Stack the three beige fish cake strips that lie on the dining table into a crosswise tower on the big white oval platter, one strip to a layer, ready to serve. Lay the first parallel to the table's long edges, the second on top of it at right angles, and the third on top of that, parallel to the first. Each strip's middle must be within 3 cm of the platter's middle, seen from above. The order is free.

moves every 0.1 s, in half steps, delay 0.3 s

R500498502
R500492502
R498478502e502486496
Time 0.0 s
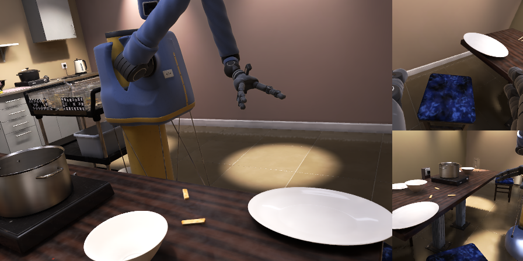C517 R562571569533541415408495462152t500408677i515590678m485590678e517435608

R498462504e504468496
R500450504e502458494
R500444504e494454492
R500444502e492452492
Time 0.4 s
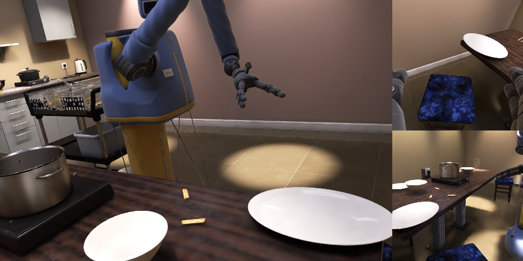C517 R562567569533541415408495462152t500408677i515590678m485590678e517431608

R498452502e498460494
R498458502e502464496
R500460504e506466496
R500470504e512476498
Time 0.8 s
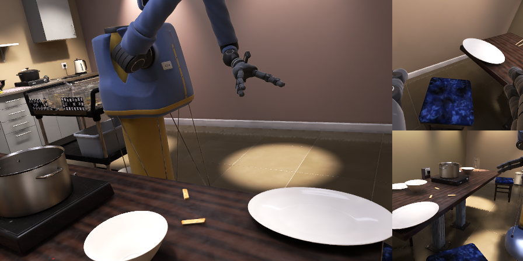C517 R562556569533541415408495462152t500408677i515590678m485590678e516420607

Re510490496
hold
hold
hold
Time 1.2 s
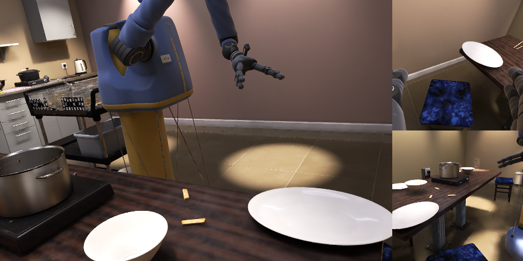C517 R562551569533542415408495462152t500408677i515590678m485590678e517414608

hold
hold
hold
hold
hold
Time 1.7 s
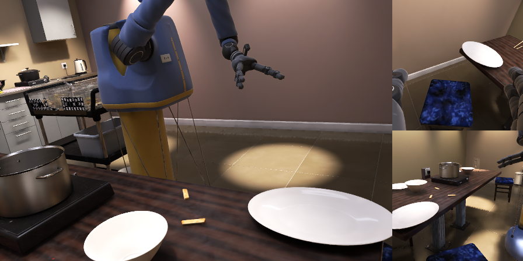C517 R562551569533542415408495462152t500408677i515590678m485590678e517415608

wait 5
R504496500502502498500t500505500i500495500m500495500e498498500
R508496496504506494500t500512500i500488500m500488500e496494500
R504500488508510490500t500511500i500489500m500489500e489498482
R495506480512512486500t500510499i500490499m500490499e483504459
R485510470515516479500t500507499i500490499m500490499e476506441
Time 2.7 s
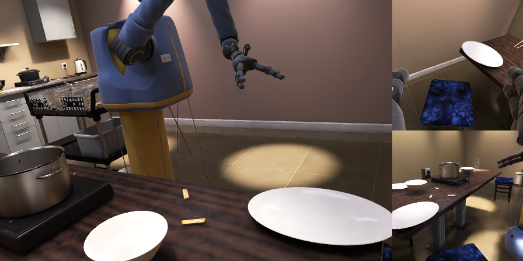C517 R563551568532542415407498464147t500414677i515584679m485584679e517414609

R479512467517520477500t500506500i500489500m500489500e472508431
R473514467517522477500t500506500i500488500m500488500e469512427
R471514467517522475500t500507500i500488500m500488500e467514427
R471514467517524475500t500508500i500488500m500488500e463514427
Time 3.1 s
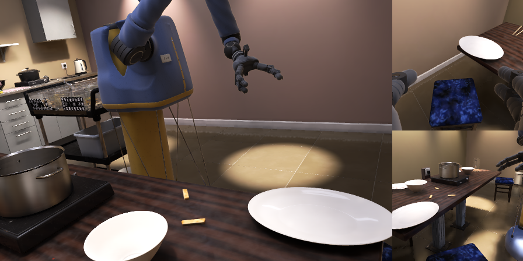C517 R560553562528547416404514476122t500425677i515570678m485570678e512414598

R471514467515524477500t500508500i500488500m500488500e463516427
R469514465515524477500t500508500i500488500m500488500e459520427
R467514465515524475500t500509500i500488496m500488496e457520427
R465514463513524476500t500509500i500488490m500488490e458522429
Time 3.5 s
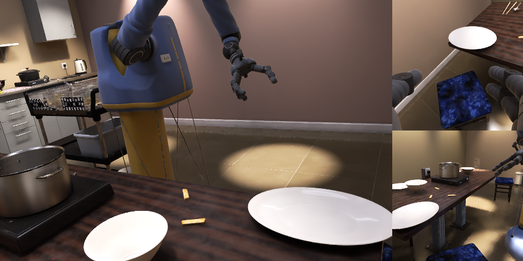C517 R554557554522553418406533496099t500434677i515556678m485556678e504417584

R467514465513524478500t500510500i500487483m500487483e456524431
R467514465513526476500t500509500i500489486m500489486e452526432
R467512463511526476500t500511493i500490492m500489492e452526434
R465514463511526478500t500512488i500491498m500491498e450528436
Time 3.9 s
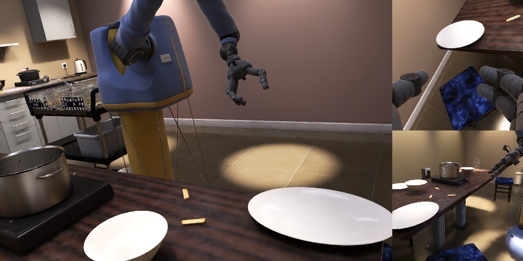C517 R547561546517558420414549517071t500445677i515538668m485538668e495420570

R465514465511526478500t500512485i500495500m500494500e448530438
R463516465509526478500t500512488i500496500m500497500e448532440
R463514463509526478500t500509493e446532442
R463514463509528478500t500507498e444532444
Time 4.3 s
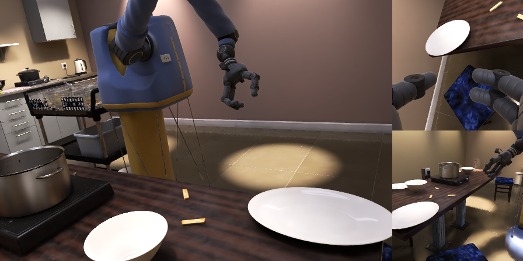C517 R539565537512562423429560537044t500461665i515527660m485527660e484425557

R463514463509528476500t500501502e442534446
R463516465507528476500t500498502i500496498m500495498e442536448
R463514463507528478500t500503499i500501500m500499500e440536450
R463514463507528478500i500501500e438536452
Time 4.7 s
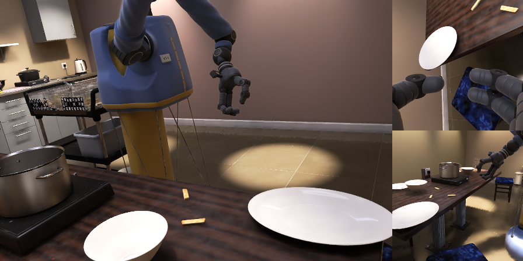C517 R531569529508566425450568555033t500470659i515526660m485526660e472431545

R461512463507528478500m500502501e436534456
R461514463505528480500e441536458
R463514463505530480500m500501500e441538460
R463514465505530478500e437538462
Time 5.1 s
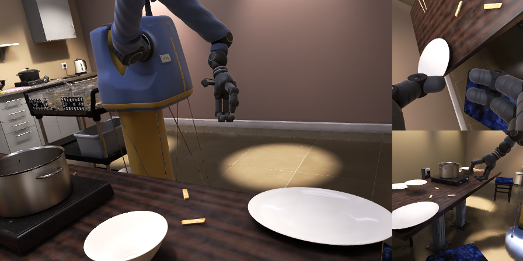C517 R523573520504569428475570566030t500472659i515525660m485525660e459437536

R461514465503530478500e437538464
R459514463503530480500
R461514463503530480500
R461514465503530480500
